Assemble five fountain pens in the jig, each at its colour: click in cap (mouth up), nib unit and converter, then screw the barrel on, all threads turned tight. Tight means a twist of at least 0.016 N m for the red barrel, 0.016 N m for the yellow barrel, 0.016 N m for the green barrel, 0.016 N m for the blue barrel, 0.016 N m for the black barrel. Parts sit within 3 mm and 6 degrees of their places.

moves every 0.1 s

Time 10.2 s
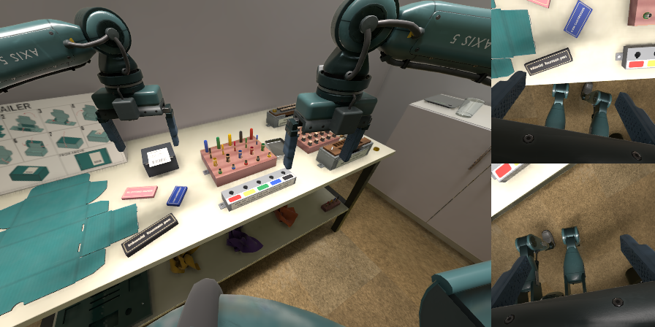C540 R537555317500600500598500518110e608511294 L446557337500600501598500518110e399516280

hold
B500499503
B502495512
B504490525
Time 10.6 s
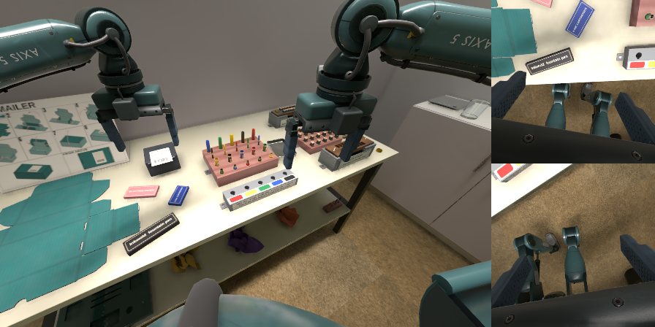C540 R537555317500600500598500518110e608511293 L446557337500600501598500518110e399516281

B506485538
B507480550
B509476559
B511473566
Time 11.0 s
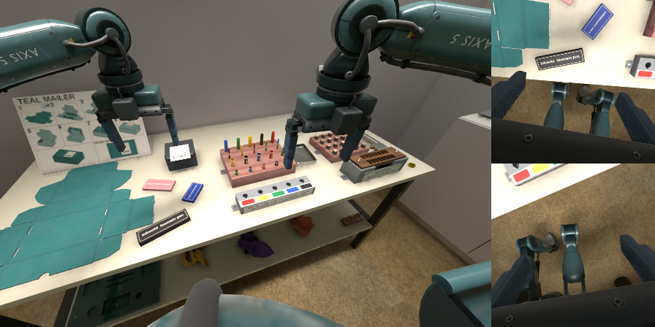C540 R537555317500600500598500518110e608511291 L446557337500600501598500518110e399516282

B512472572
B512470577
B513470578
B513470577
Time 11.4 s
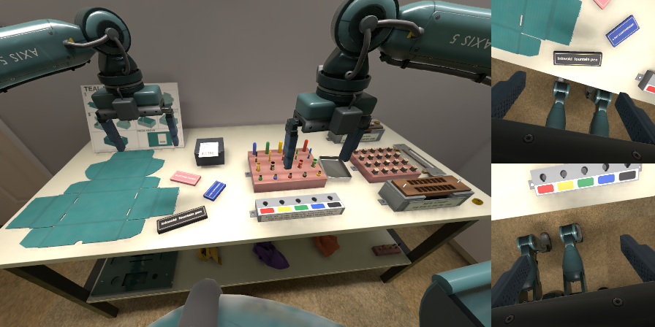C540 R537555317500600500598500518110e608511290 L446557337500600501598500518110e399516282

B512471575
B511473570
B510475563
B509478554
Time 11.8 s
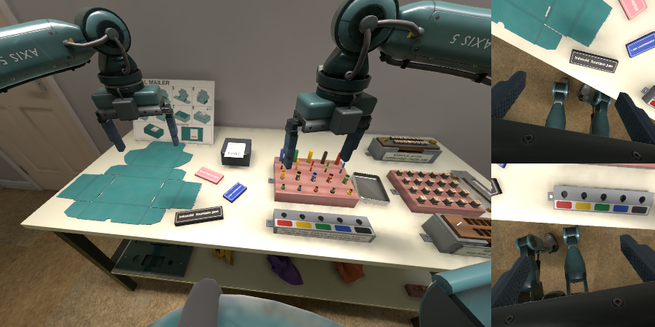C540 R537555317500600500598500518110e608511291 L446557337500600501598500518110e399516281

B507483544
B505488532
B502492519
B501497508
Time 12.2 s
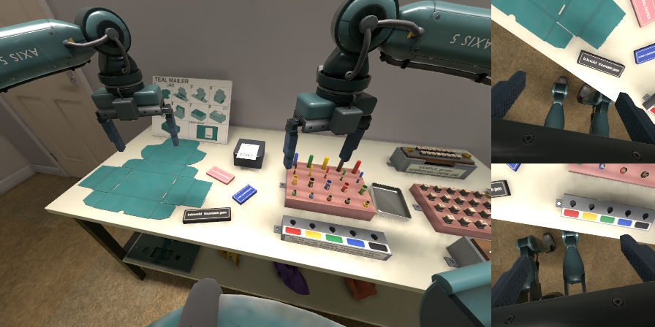C540 R537555317500600500598500518110e608511294 L446557337500600501598500518110e399516280

hold
hold
hold
hold
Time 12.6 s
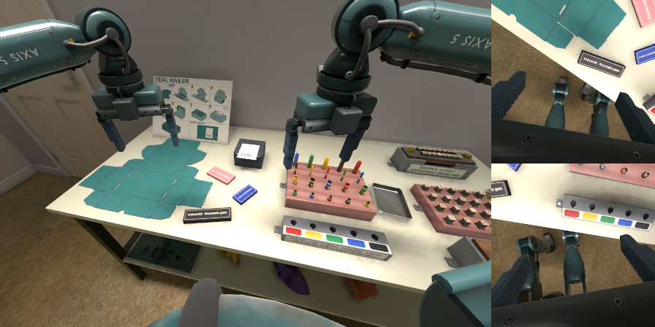C540 R537555317500600500598500518110e608511294 L446557337500600501598500518110e399516280

R510507507500503500460
R521516514500506500460
R532524520500508500460
R537527524500508500460
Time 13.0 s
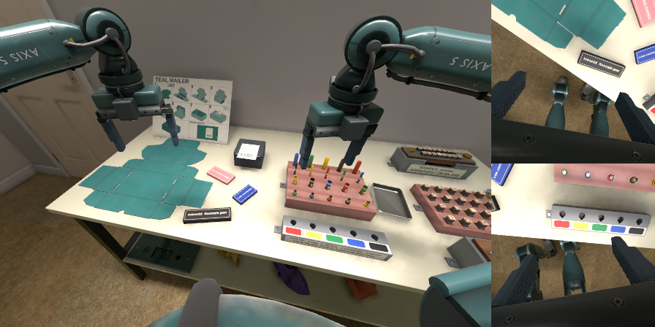C540 R546562323500600500600500509086e613516291 L446557337500600501598500518110e399516280

R540529525500508500460
R540530526500508500460
R540530526500508500460e513514487
R540529526500507499465e510510489
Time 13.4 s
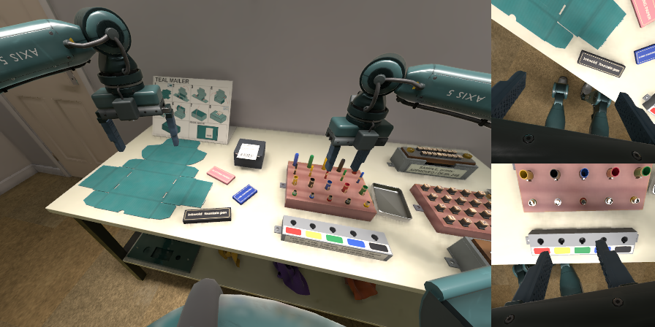C540 R563575334499600500600501498050e620525285 L446557337500600501598500518110e399516280

R540528526500507499500
R539528525500508500500
R536526523501508500500
R531523520501508500500
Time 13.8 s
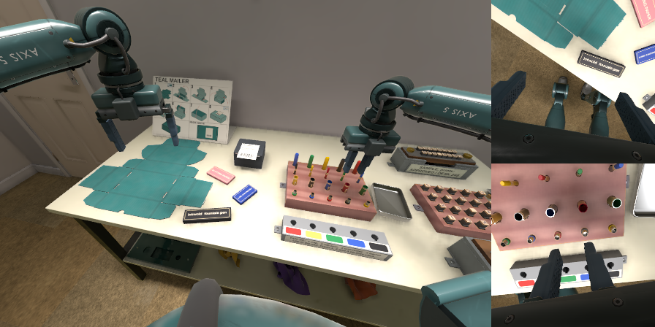C540 R579586345500600500599500486028e622529283 L446557337500600501598500518110e399516280

R523517515500508500500
R517512511500507500500
R508506506
hold
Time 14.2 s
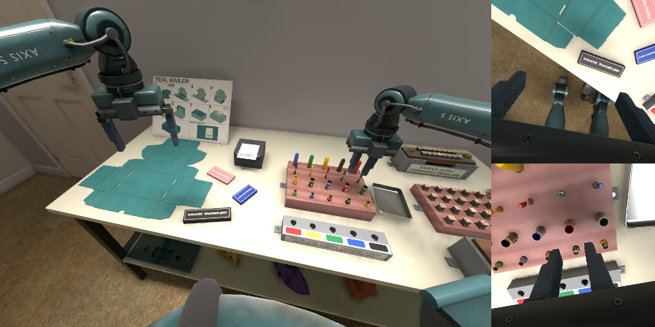C540 R585591349499600500598501479028e622531283 L446557337500600501598500518110e399516280

hold
hold
R500500500
R500504501
R500510503501501499500
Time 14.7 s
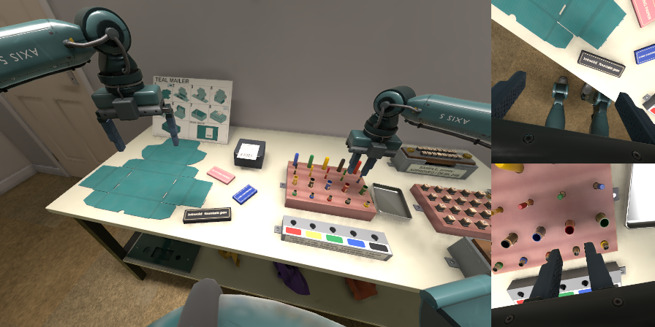C540 R585592349499600500598501479028e622531283 L446557337500600501598500518110e399516280

R499518505
R499524506
R499525505
R500521503
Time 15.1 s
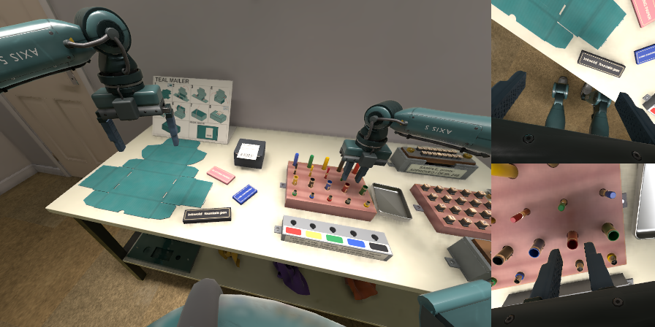C540 R585602351500600500598500478028e621533286 L446557337500600501598500518110e399516280

R500518501
R500517501e498502503
R500515500e498501503
R500512500e499500501
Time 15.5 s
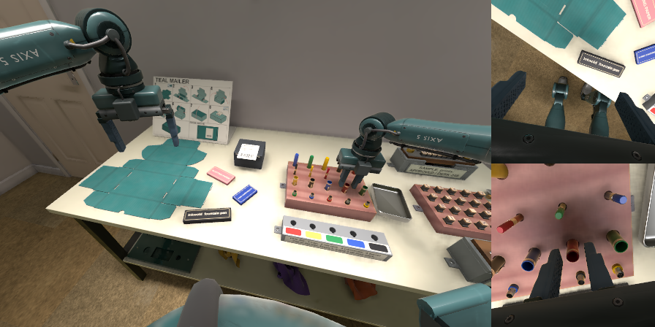C540 R585609351500600500598500478028e620534287 L446557337500600501598500518110e399516280

R500509500
R500505500
hold
hold
R500500500
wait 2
R500500500500500500472
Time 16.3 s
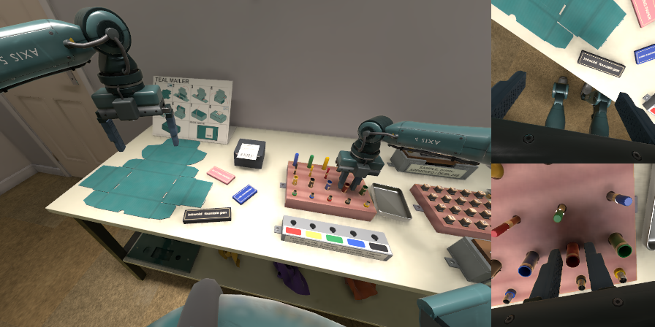C540 R585610351500600501598500478028e620535287 L446557337500600501598500518110e399516280

hold
hold
hold
hold
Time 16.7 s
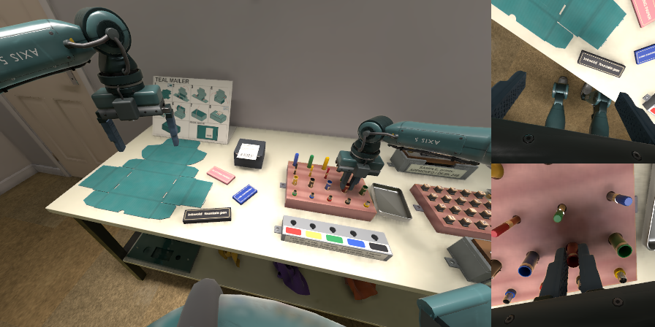C540 R585610351500600501598500478014e620535287 L446557337500600501598500518110e399516280

hold
R500496500
R500489500
R500481500
R500475500
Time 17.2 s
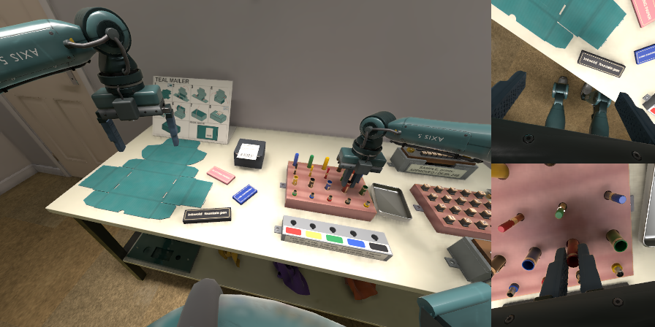C540 R585606351500600501598500478014e620534287 L446557337500600501598500518110e399516280

R492475495
R477478487
R464484480
R456491476
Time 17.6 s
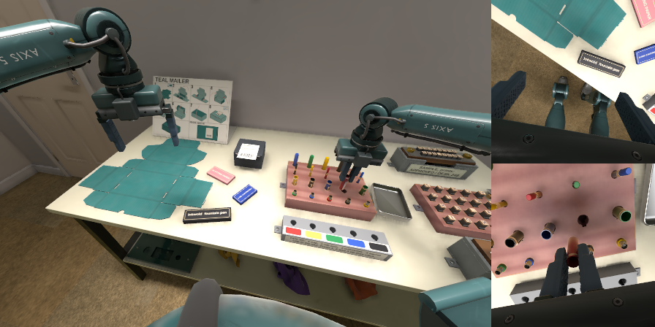C540 R576597346500600501598500478014e621532286 L446557337500600501598500518110e399516280

R452497474500500500500e492495510
R451501473e489492513
R452503473
R452506473
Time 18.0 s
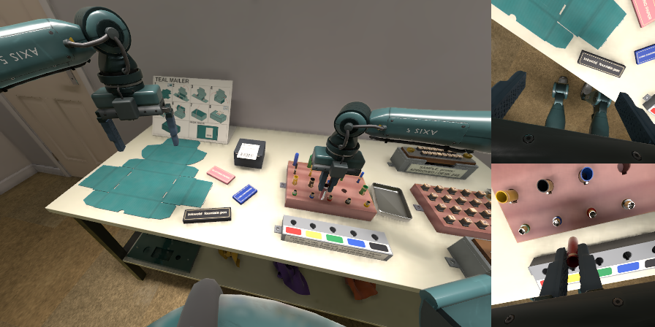C540 R556596335501600501598500478014e616529291 L446557337500600501598500518110e399516280

R454509474
R459512477
R468515483
R479517489
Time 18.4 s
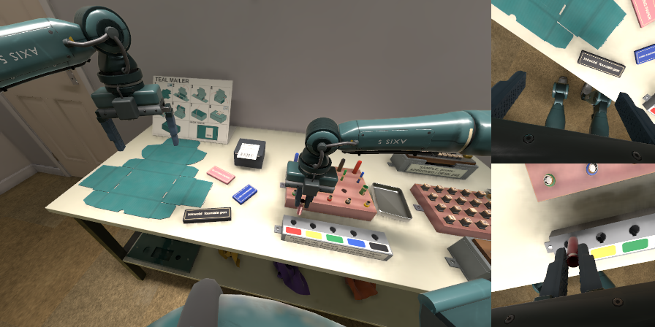C540 R539601325501600501598500478014e608529300 L446557337500600501598500518110e399516280

R490514494
R497508497
hold
hold
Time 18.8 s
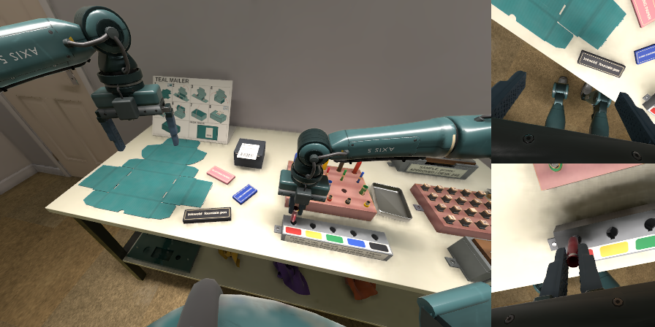C540 R536605323500600501598500478014e606531302 L446557337500600501598500518110e399516280

R500500501
hold
hold
R501502498
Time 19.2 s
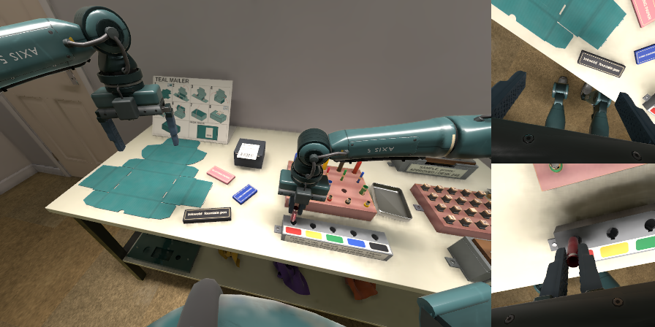C540 R536605323500600501598500478014e606531302 L446557337500600501598500518110e399516280

R502504496
R502507497
R501509499
R500512500
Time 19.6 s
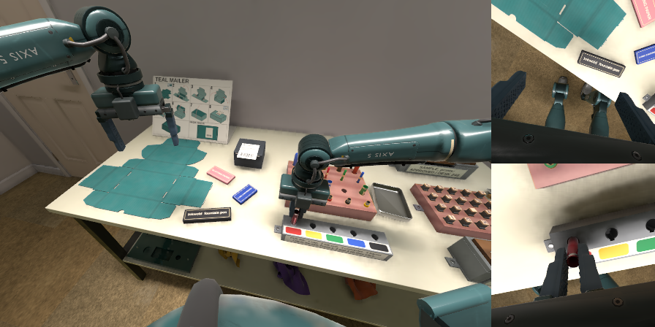C540 R537608322500600500598500478014e606532302 L446557337500600501598500518110e399516280

R500514500
R500513501e496503503
R500512500e496500503
R500511500e498501502
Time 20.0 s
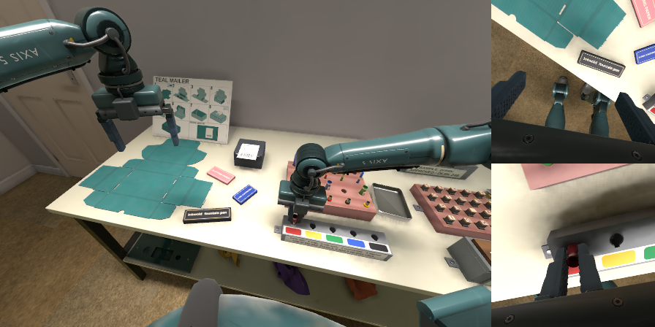C540 R537614322500600500598500478014e605534303 L446557337500600501598500518110e399517280

R500511500e499506501
R500513500e497508502
R501514500
R501514500500500500500
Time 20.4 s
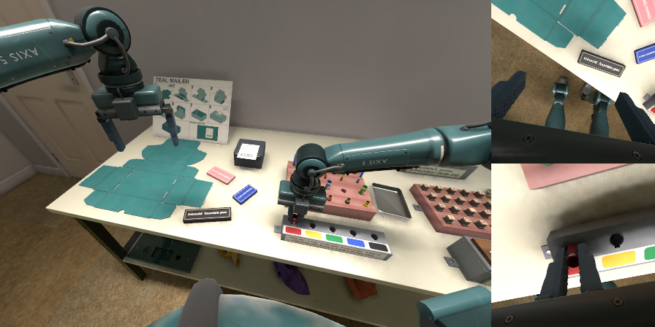C540 R537614323500600501598500478014e605534303 L446557337500600501598500518110e399516280

hold
hold
R500506500
R500500500
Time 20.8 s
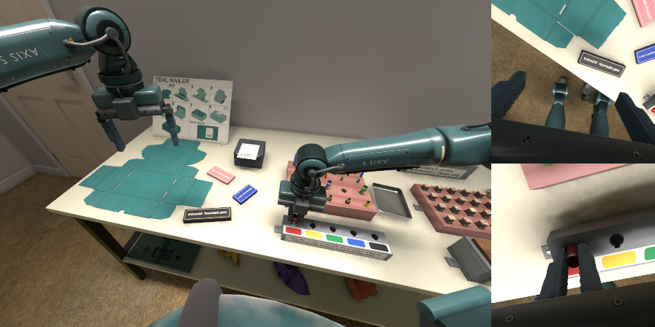C540 R537613322500600501598500478014e605534303 L446557337500600501598500518110e399516280

R500498500
hold
hold
hold
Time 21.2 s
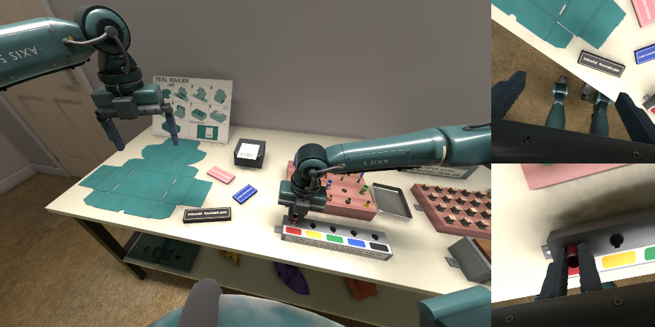C540 R537613322500600501598500478014e605534302 L446557337500600501598500518110e399516280

R500498500500500500514
hold
hold
hold
R500499500
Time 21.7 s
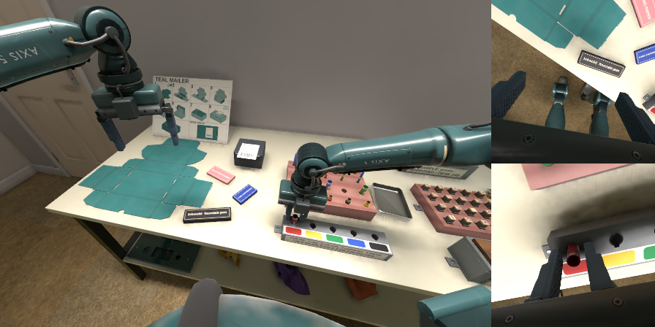C540 R537613322500600501598501478028e605533302 L446557337500600501598500518110e399516280

R500488500
R500478503
R504478518
R508484536499500500500
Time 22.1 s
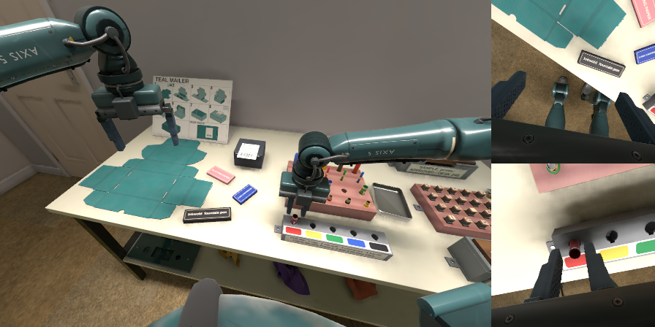C540 R537606326500600501598500478028e606531302 L446557337500600501598500518110e399516280

R511489548e493495505
R512492552e489496508
R511495552e485499511
R510498549e485503511
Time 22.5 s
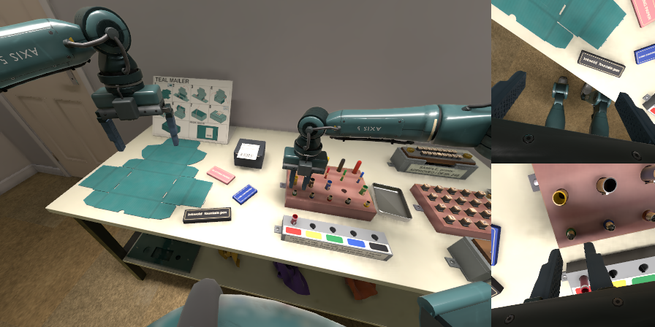C540 R542602347500600500598500478028e602530305 L446557337500600501598500518110e399516280

R509503539e486505510
R507509527e488504508
R503514514e493507505
R501515505e496506503
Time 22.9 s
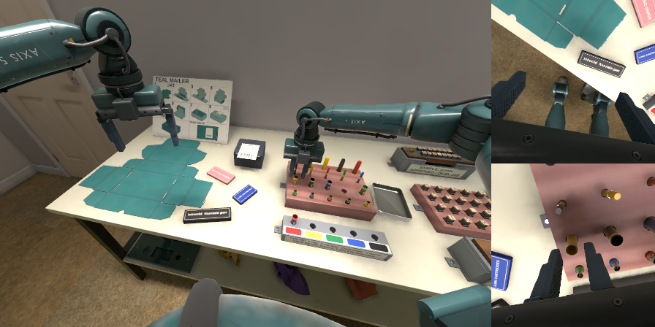C540 R545606360500600500598500478028e597532308 L446557337500600501598500518110e399516280

R500514501e497505502
R500511500
R500506500
R501504500
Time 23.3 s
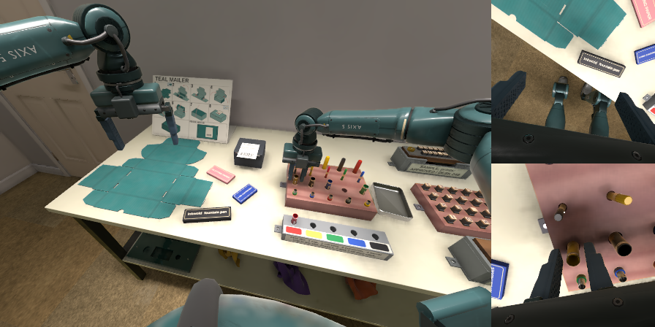C540 R545609360500600501598500478028e596533309 L446556337500600501598500518110e399516280

hold
R500501500
hold
hold
R499500500
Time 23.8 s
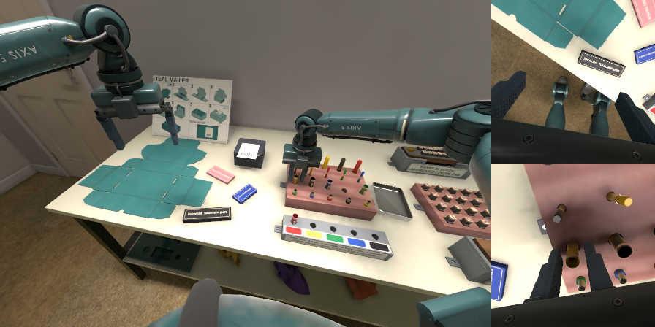C540 R545610360500600501598500478028e596533309 L446556337500600501598500518110e399516280

R499500500500500500472
hold
hold
hold
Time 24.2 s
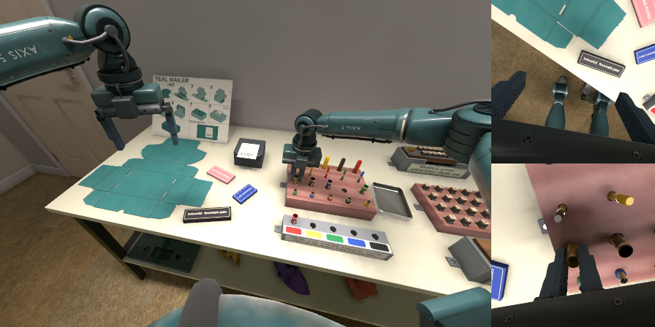C540 R544610360500600501598500478014e596533309 L446556337500600501598500518110e399516280

R500499500
R500492500
R500484500
R500477500
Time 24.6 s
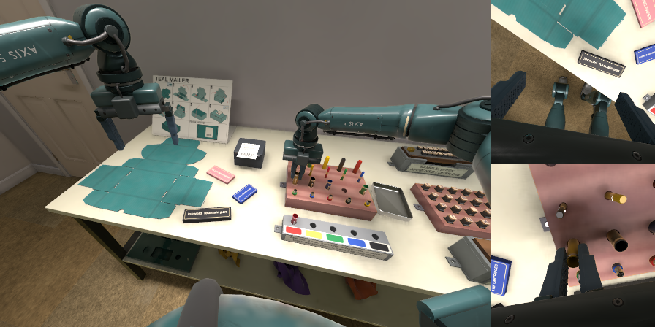C540 R545605360500600501598500478014e596532308 L446556337500600501598500518110e399516280

R500474497
R501476484
R504481470
R506488458
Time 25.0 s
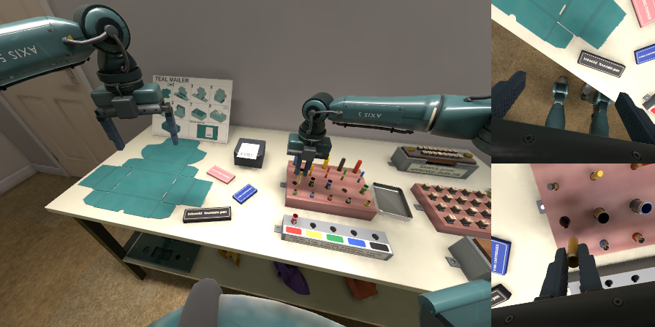C540 R546596351500600501598500478014e602528304 L446556337500600501598500518110e399516280

R507495451
R508503449e527499477
R507507449
R506512454
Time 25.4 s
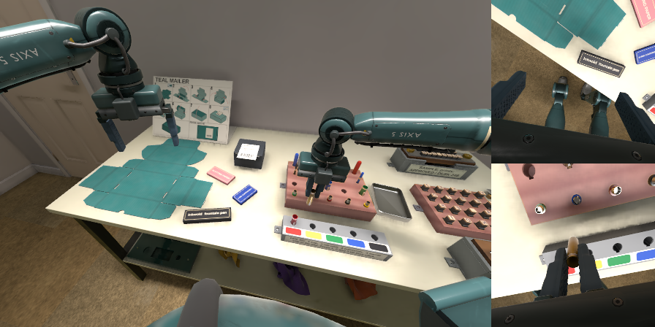C540 R549598330500600501598500478014e613529295 L446557337500600501598500518110e399516280

R506516462
R504517475
R502516486
R501511494
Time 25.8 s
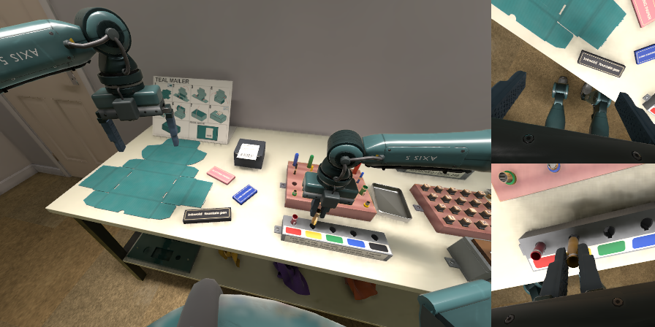C540 R550605320500600501598500478014e617532290 L446557337500600501598500518110e399516280

R500506498
R500502500
hold
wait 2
R499502500
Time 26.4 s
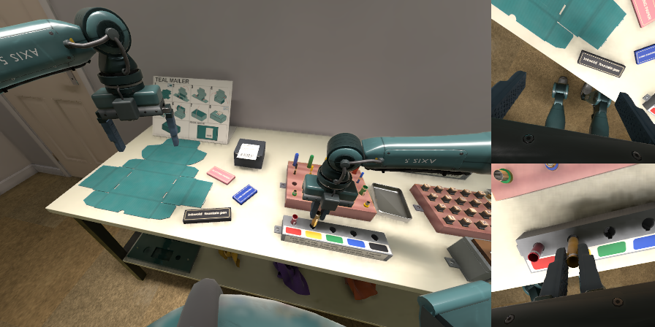C540 R550606320500600501598500478014e617533290 L446557337500600501598500518110e399516280

R499504499
R500507499
R500510500
R500512500
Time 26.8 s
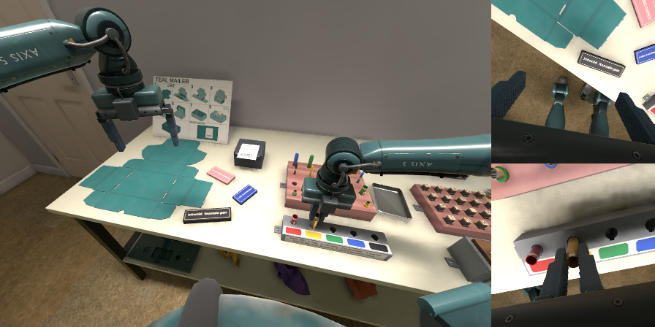C540 R550608320500600501598500478014e617534291 L446557337500600501598500518110e399516280

R500514500
R500513500
R500511500
R501510500
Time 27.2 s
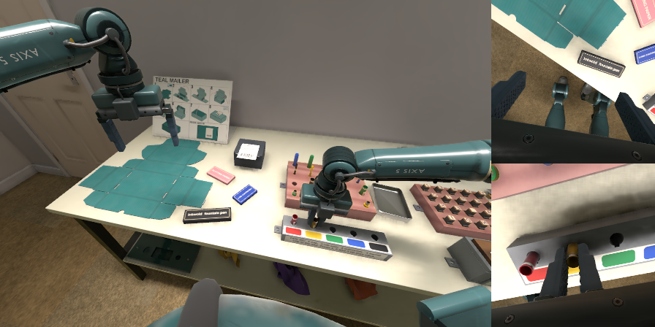C540 R550613319500600501598500478014e616535292 L446557337500600501598500518110e399516280

R501512500e497499503
R501514500e497502503
R501515500e497504503
Re498506502
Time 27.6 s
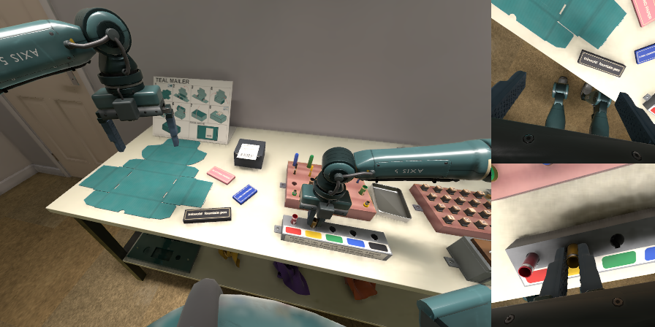C540 R550614320500600501598500478014e616535293 L446557337500600501598500518110e399517280

hold
hold
hold
R500506500
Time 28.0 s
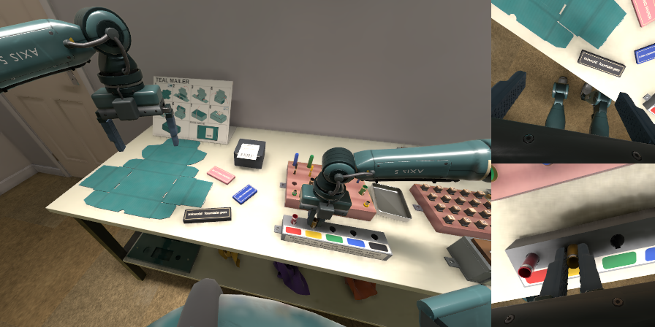C540 R550614320500600501598500478014e616535293 L446557337500600501598500518110e399516280

R500500500
R500498500
hold
hold
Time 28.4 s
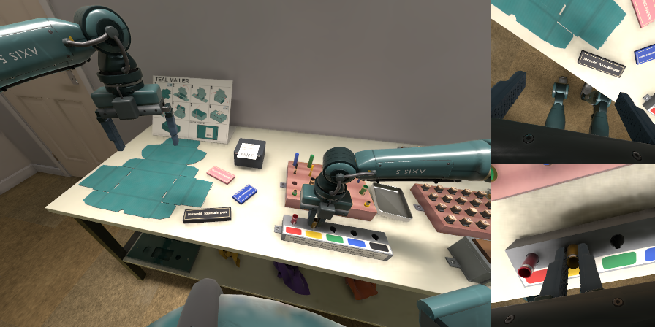C540 R550614319500600501598501478014e616535292 L446557337500600501598500518110e399516280

hold
R500498500499500500514
hold
hold
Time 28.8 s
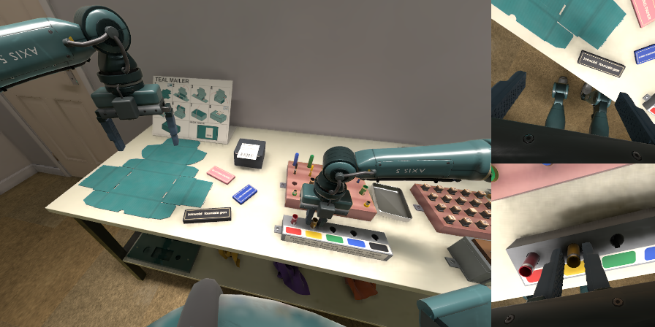C540 R550613320499600501598501478027e616535292 L446557337500600501598500518110e399516280

hold
R500498500
R500487500
R502477501
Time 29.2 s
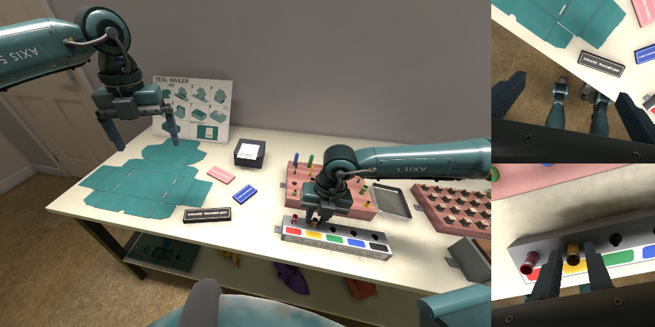C540 R550611320500600500598500478028e617534291 L446557337500600501598500518110e399516280

R515479508
R529487516
R539492523
R543494525
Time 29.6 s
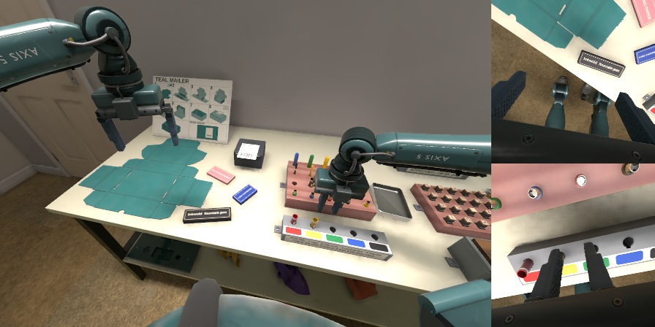C540 R560604326500600500598501478028e622533284 L446557337500600501598500518110e399516280

R544495526e510500484
R544495525e506498489
R544496526
R544498525
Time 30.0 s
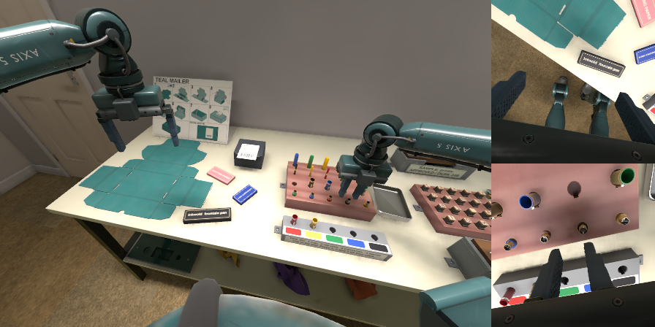C540 R579603337500600500598501478028e625534279 L446557337500600501598500518110e399517280

R542500524
R537502522
R529505518
R521508513
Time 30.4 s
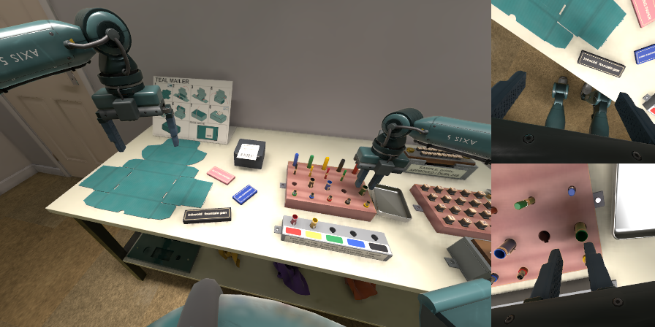C540 R595603347500600500598501478028e625535279 L446557337500600501598500518110e399516280

R511512507
R504514502
R500514500
R500511500
